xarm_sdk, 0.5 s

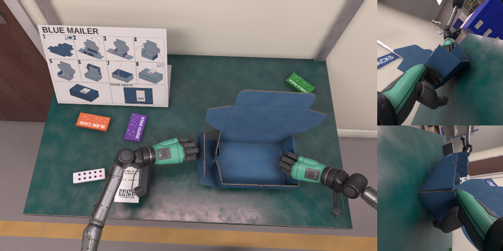R 532 -129 807, 62 13 -77, -1 99 15, 30, tips 15 24 124, 21 70 126, 4 70 125, -13 70 121, -28 72 109. L 537 221 855, 31 -47 -83, -2 86 -50, 39, tips 15 -18 124, 21 -72 125, 4 -72 125, -12 -76 121, -27 -78 109. Base. Camera 210 211 1848, 40 1 -91, 2 -100 0
right.set_servo_cartesian([531.8, -129.2, 807.5, 169.0, 38.2, 173.9])
right.set_gripper_position(269)
right.move_thumb(15.3, 24.2, 124.3)
right.move_index(21.0, 69.7, 125.8)
right.move_middle(3.9, 69.5, 125.4)
right.move_ring(-12.7, 69.5, 121.1)
right.move_little(-27.9, 71.6, 109.1)
left.set_servo_cartesian([537.1, 221.0, 855.0, -148.6, 14.8, -169.7])
left.set_gripper_position(344)
left.move_thumb(14.6, -18.1, 124.3)
left.move_index(20.9, -71.9, 124.7)
left.move_middle(4.0, -72.0, 124.7)
left.move_ring(-12.1, -75.8, 121.2)
left.move_little(-27.2, -78.3, 109.4)
base.move(0.0, 0.0, 0.0)

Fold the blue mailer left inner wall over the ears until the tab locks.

right.set_servo_cartesian([534.0, -129.7, 797.0, 169.4, 39.0, 174.0])
right.set_gripper_position(262)
right.move_thumb(15.4, 24.0, 124.3)
right.move_index(21.9, 68.4, 125.5)
right.move_middle(3.7, 69.8, 125.4)
right.move_ring(-12.7, 69.8, 121.5)
right.move_little(-27.9, 72.1, 109.1)
left.set_servo_cartesian([539.7, 155.2, 876.3, -140.5, 13.3, -168.2])
left.set_gripper_position(402)
left.move_thumb(15.2, -17.9, 124.2)
left.move_index(21.7, -81.1, 125.8)
left.move_middle(3.9, -76.5, 125.7)
left.move_little(-27.5, -77.9, 109.0)
